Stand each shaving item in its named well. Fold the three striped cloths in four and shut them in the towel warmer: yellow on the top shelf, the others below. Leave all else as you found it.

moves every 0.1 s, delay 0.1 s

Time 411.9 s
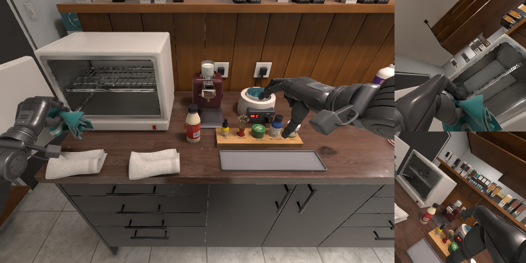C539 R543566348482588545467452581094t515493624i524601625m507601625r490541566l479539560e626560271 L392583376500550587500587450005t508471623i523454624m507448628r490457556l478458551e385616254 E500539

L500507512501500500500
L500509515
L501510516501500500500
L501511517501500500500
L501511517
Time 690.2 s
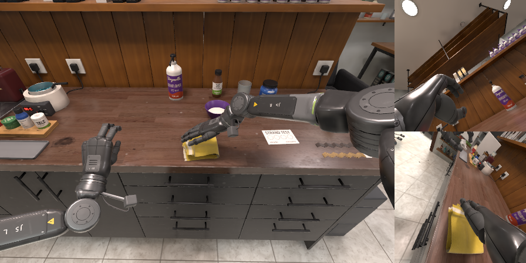C539 R507625378500600500405500533030t556604574i527644597m504653602r483644598l460623585e574548315 L437598358502529596500596471030t511472624i521426626m504427626r490457556l478458551e369583269 E500539

R505500498504508505500 L513509474502502500500
R504502499503508505500 L513509475502502500500e501506498
R504503499503508505500 L513510476503502500500
R504503498504509505500 L513513478503502500500
R504503498504509505500 L513518481503502500500
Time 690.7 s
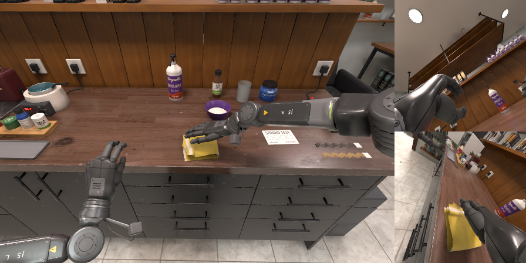C539 R508626378491599507412489545030t556604574i527644597m504653602r483644598l460623585e581547313 L443603346506525597499597475030t511472624i521425626m504427626r490457556l478458551e370587268 E500539

R504502498504508505500 L513521485503502500500
R504503499504508505500 L512523488
R504503498503508505500 L513524490502501500500
R503503498503508505500 L512524490503501500500e513517505
R503502499504509505500 L512525490503501500500e513517505
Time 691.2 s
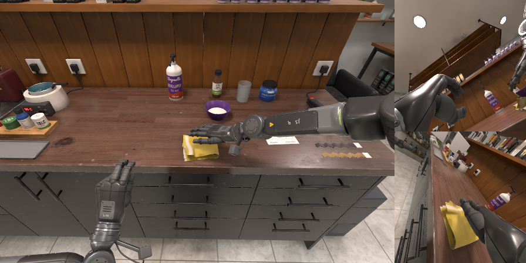C539 R509628377484598515421478557030t556604574i527644597m504653602r483644598l460623585e584545311 L449613339508521597499598479030t511472624i521425626m504427626r490457556l478458551e375596269 E500539

R503502498504509505500 L512524489503501500500e513517504
R503503498504508505500 L512525489502501500500
R503503498503508505500e503502499 L512524489502501500500
R504503498503508505500 L512524490502501500500
R504503498504509505500e506508499 L512523490503501500500
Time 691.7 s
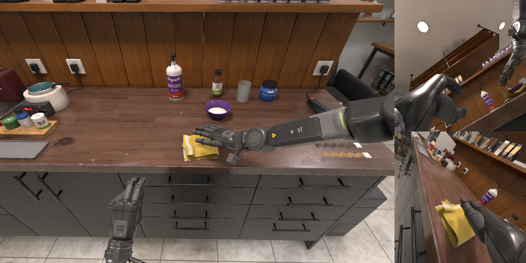C539 R510630378478595524433467566030t556604574i527644597m504653602r483644598l460623585e584543311 L455626334510516598498599484030t511472624i521425626m504427626r490457556l478458551e382605270 E500539

R503503498503507504500e506509499 L510521491502501500500
R502502499503506503500 L508517492502501500500
R501501498502504502500e505509499 L506513494
R501500498501503502500 L504508496
R501499499
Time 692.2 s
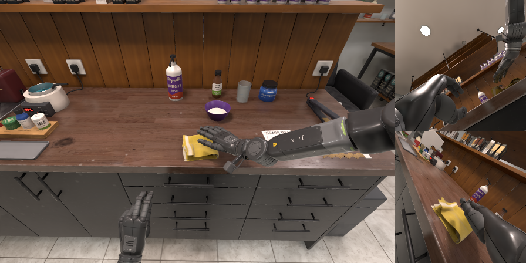C539 R511631377475592532443460572030t556604574i527644597m504653602r483644598l460623585e586547310 L460636330512512599498599488030t511472624i521425626m504427626r490457556l478458551e389612270 E500539

L501500499
L501499499
hold
hold
R500499498501502500500
R500500498500503500500
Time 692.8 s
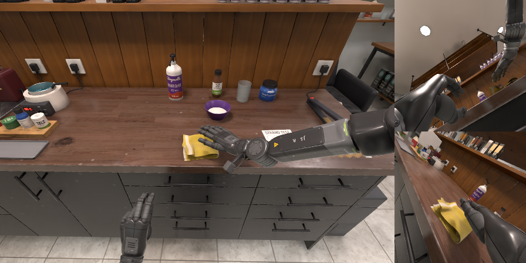C539 R512631377475591532445459573030t556604574i527644597m504653602r483644598l460623585e587548310 L460637330512512599498599488030t511472624i521425626m504427626r490457556l478458551e389613270 E500539

R498500497500505500500e498500501
R498500496500506500500
R498500495500507500500
R498501495499507499500
R498500495499508499500e492497503
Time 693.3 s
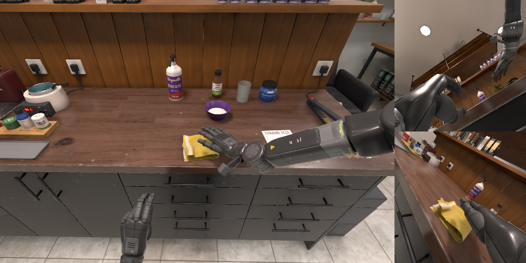C539 R511632376478591534452459577030t556604574i527644597m504653602r483644598l460623585e585547311 L460638330512512599498599488030t511472624i521425626m504427626r490457556l478458551e389613270 E500539

R498500495500508499500e496502502
R498501494500508500500e496502502
R498500494500508500500e496502502
R498501494499508500500e496502502
R498501495499508499500e497506502
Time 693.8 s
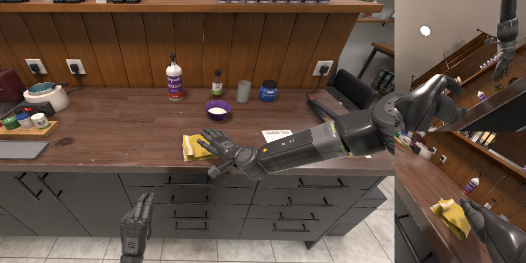C539 R510633374483592536463460584030t556604574i527644597m504653602r483644598l460623585e582547312 L460638330512512599498599488030t511472624i521425626m504427626r490457556l478458551e389613270 E500539

R497500495500507499500
R498501494500508500500
R498500495500508500500e497507502
R498501495499508500500e497508502
R498501495499508499500e497509502
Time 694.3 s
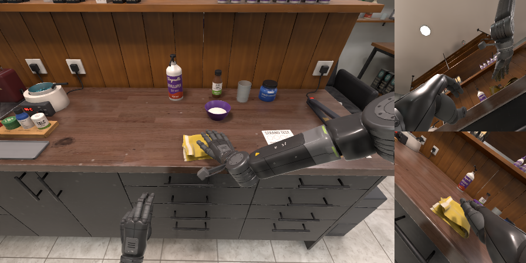C539 R509633372489592537475461589030t556604574i527644597m504653602r483644598l460623585e580550313 L460638330512512599498599488030t511472624i521425626m504427626r490457556l478458551e389613270 E500539

R498500495500508499500e496508502
R498500495500508500500e496509502
R498500495500508500500e496510502
R498503495499508500500e493509503
R496501496500508500500
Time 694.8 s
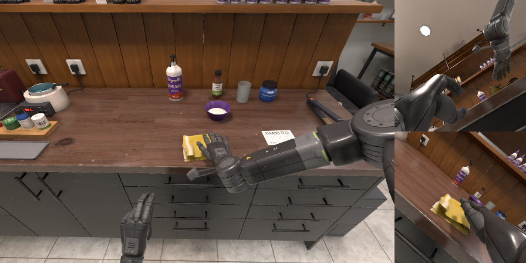C539 R508634370495593537487462592030t556604574i527644597m504653602r483644598l460623585e578555314 L460638330512512599498599488030t511472624i521425626m504427626r490457556l478458551e390613270 E500539

R495502497500507500500
R495503498499508500500
R495503498499508500500
R495503498500508499500
R495503498500508499500
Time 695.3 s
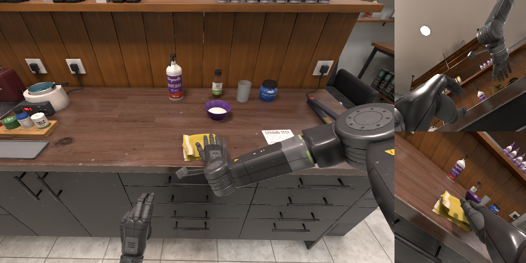C539 R506636368500593536500464593030t556604574i527644597m504653602r483644598l460623585e573558316 L460637330512512599498599488030t511472624i521425626m504427626r490457556l478458551e389613270 E500539

R495504498499508500500
R495505498499507500500
R496508498500507500500
R497511497e493517500
R499513498e500520498
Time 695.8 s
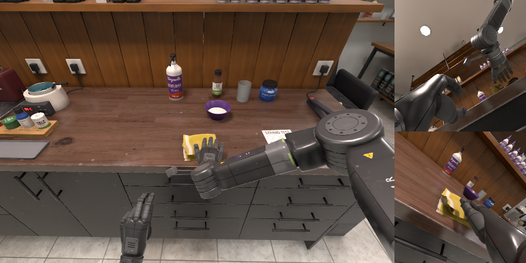C539 R503639368505593535513464593030t556604574i527644597m504653602r483644598l460623585e566562318 L460637330512512599498599488030t511472624i521425626m504427626r490457556l478458551e389613270 E500539

R501511499e502515498
R502507500e500508499
R501503500e499502500
hold
hold
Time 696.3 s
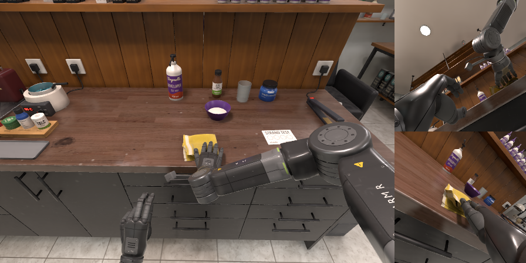C539 R503644368506593535514464592030t556604574i527644597m504653602r483644598l460623585e565569317 L460638330512512599498599488030t511472624i521425626m504427626r490457556l478458551e390613270 E500539

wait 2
R501499499
R501500499
hold
R501501499
hold
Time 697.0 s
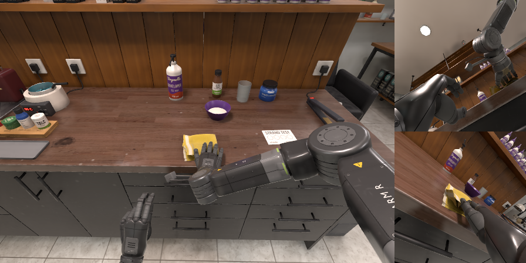C539 R503644368505593535514464592030t556604574i527644597m504653602r483644598l460623585e565569317 L460637330512512599498599488030t511472624i521425626m504427626r490457556l478458551e390613270 E500539

hold
R500500499
R500501499
hold
R501500499
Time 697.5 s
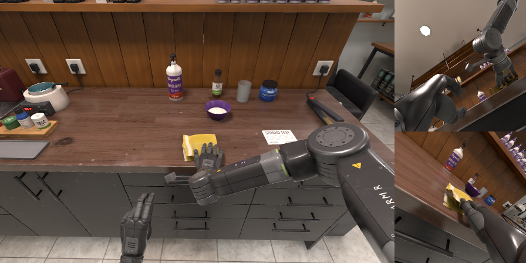C539 R503645367505593535514464592030t556604574i527644597m504653602r483644598l460623585e565569317 L460637330512512599498599488030t511472624i521425626m504427626r490457556l478458551e390613270 E500539

R502500499500499500500
R503500499500498500500
R505500500500497500500
R505500500500496500500
R506500500500494500500
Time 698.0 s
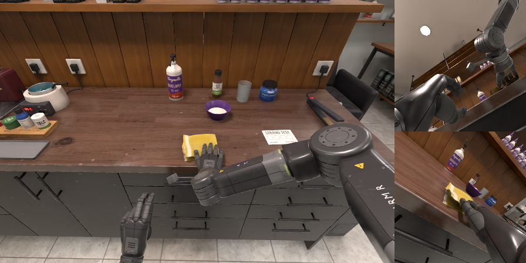C539 R504646367505593535511464593030t556604574i527644597m504653602r482644598l460623585e566569317 L460637330512512599498599488030t511472624i521425626m504427626r490457556l478458551e390613270 E500539

R506500500500494501500
R506500500499494501500
R506500500500494500500
R505501500500493500500
R505501500500493500500
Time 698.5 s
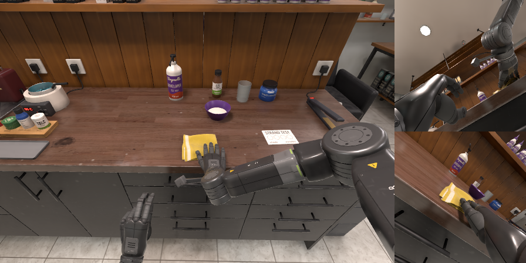C539 R506646368501593536501464593030t556604574i527644597m504653602r482644598l460623585e572568316 L460637330512512599498599488030t511472624i521425626m504427626r490457556l478458551e389613270 E500539

R504501500500494500500
R504500500500494500500
R504500500500494501500
R504500500500494501500i500499500
R504500500500494500500
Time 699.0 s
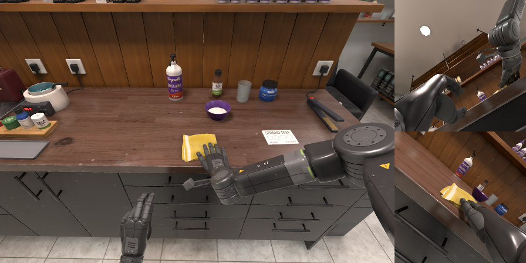C539 R508647368496593535490465593030t556604574i527644597m504653602r482644598l460623585e577567315 L460637330512512599498599488030t511472624i521425626m504427626r490457556l478458551e389613270 E500539

R503500500500493500500
R503501500500493500500
R503501500500494500500
R503500500500494500500
R502500500499493500500i500500501
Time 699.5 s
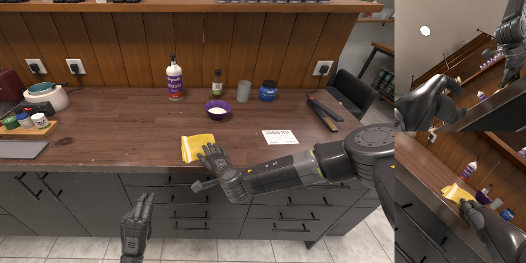C539 R509647369493593535480464591030t556604574i527643596m504654601r482644598l460623585e581566313 L460637330512512599498599488030t511472624i521425626m504427626r490457556l478458551e389613270 E500539

R502500500499493500500
R502500500500494500500
R502501500500494500500m501499502
R502501501500494500500
R502500501499494500500
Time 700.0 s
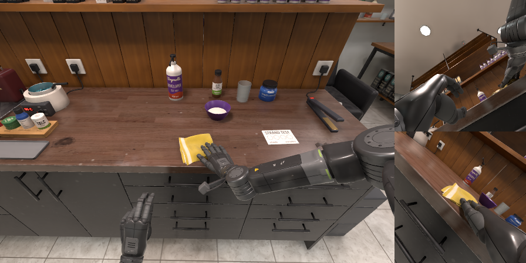C539 R510648369489593534470464588031t556604574i527644596m504655601r482645598l460623585e584566312 L460637330512512599498599488030t511472624i521425626m504427626r490457556l478458551e389613270 E500539

R502500500499493500500m501498502
R502500500499493500500
R502501501499494500500m501498503
R501500501500494500500
R500500501500493500500m501497503
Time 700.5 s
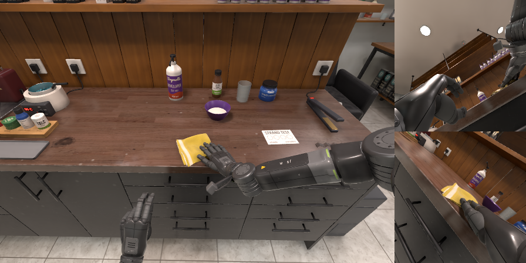C539 R511648370485593532461464585031t556604574i527644596m504655601r482645597l460623585e587565311 L460637330512512599498599488030t511472624i521425626m504427626r490457556l478458551e389613270 E500539

R500500501499493500500m501499501
R501501501499494500500i501499501m501498502
R501500501499494500500m501497503
R500500501499493500500
R499500501499493500500m501496503
